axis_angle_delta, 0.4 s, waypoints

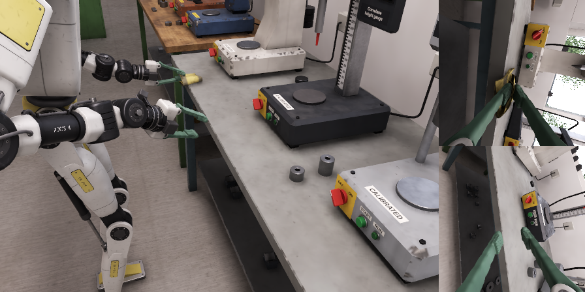R 334 -227 963, 77 41 -48, 53 0 85, 41. L 408 358 884, 98 3 -20, 20 1 98, 2. Camera 128 -1146 1499, 24 80 -54, 96 -29 0

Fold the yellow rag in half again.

right position: 0.0 0.0 0.0
left position: -3.2 0.0 0.2; rotation: 0.06 0.97 -0.25 2.3; gripper: 2.6
